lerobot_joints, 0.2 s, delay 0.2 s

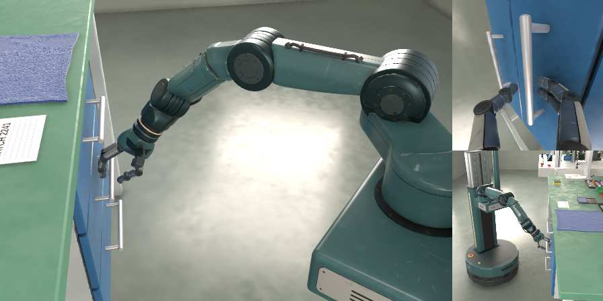R joints 47 -54 82 50 57 27 -85, 680 49 78, 43 44 -79, 56 56 62, 28, tips 0 -22 122, 10 20 123, -10 20 123. Torso joints 500. Camera 7 592 751, 46 -67 -59, -82 -57 0
{"j1.pos": 46.9, "j2.pos": -53.8, "j3.pos": 82.4, "j4.pos": 50.1, "j5.pos": 56.9, "j6.pos": 27.4, "j7.pos": -85.4, "grip.pos": 26, "thumb_x.pos": 0.0, "thumb_y.pos": -21.7, "thumb_z.pos": 121.9, "index_x.pos": 9.7, "index_y.pos": 20.3, "index_z.pos": 122.9, "middle_x.pos": -9.7, "middle_y.pos": 20.3, "middle_z.pos": 122.9, "t1.pos": 499.5}

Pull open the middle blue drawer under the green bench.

{"j1.pos": 44.6, "j2.pos": -51.7, "j3.pos": 84.1, "j4.pos": 48.5, "j5.pos": 56.5, "j6.pos": 27.0, "j7.pos": -85.0, "grip.pos": 14, "thumb_x.pos": 0.0, "thumb_y.pos": -14.7, "thumb_z.pos": 121.9, "index_x.pos": 9.7, "index_y.pos": 13.6, "index_z.pos": 122.9, "middle_x.pos": -9.7, "middle_y.pos": 13.6, "middle_z.pos": 122.9, "t1.pos": 499.6}
